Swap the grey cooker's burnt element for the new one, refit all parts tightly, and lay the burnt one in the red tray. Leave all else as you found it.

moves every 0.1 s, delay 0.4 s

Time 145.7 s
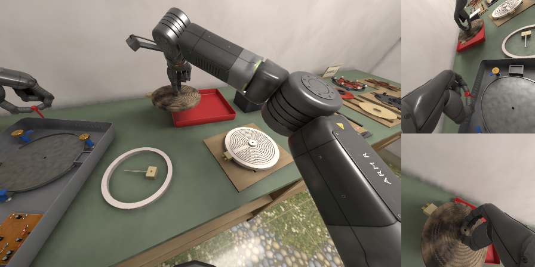C545 R485563373500600502496498600019t515527624i524562626m507561625r490542556l478542551e551533305 L389564329500600500428500430002t518466606i519443608m507455563r490457556l478458551e379543243 E488528

R517529513e506518503
R507529504501500500500t500518495r500501499e506517503
R501521499
hold
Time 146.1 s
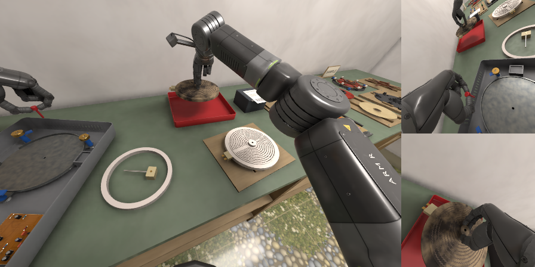C545 R504564390500600502493498600019t515527624i524562626m507560625r490542556l478542551e556535306 L389563329500600500428500430002t518466606i519443608m507455563r490457556l478458551e379543243 E488528

R500498498
hold
hold
hold
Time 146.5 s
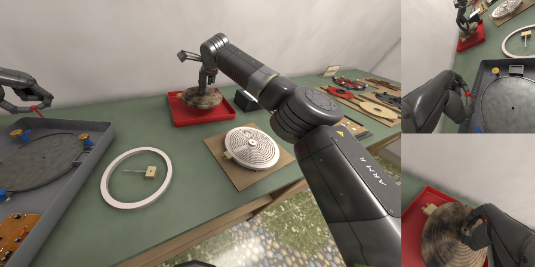C545 R508575394500600502493498600019t515527624i524562626m507561625r490543556l478542551e559541306 L389563328500600500428500430002t518466606i519443608m507455563r490457556l478458551e379543242 E488528

hold
R501498498
R500498498
hold
